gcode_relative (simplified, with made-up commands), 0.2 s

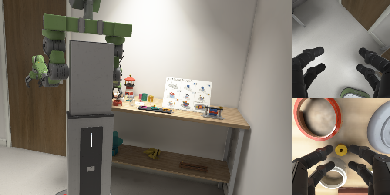R 480 -351 52, 0 0 -100, 56 83 0, 28, tips 19 -22 147, 18 22 146, -18 22 147, -18 -22 146. L 569 330 150, 52 15 -84, 24 -97 -3, 64, tips 18 40 147, 18 -40 146, -18 -40 146, -18 40 147. Base. Camera -1484 280 544, 88 -42 -22, -42 -91 8

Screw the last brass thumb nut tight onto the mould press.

T1 G91 G1 X0.3 Y-0.2 Z-15.6 A0.1 B-0.4 C0.4 S28.3
T2 G91 G1 X0.0 Y0.0 Z0.0 A0.0 B0.0 C0.0 S64.6
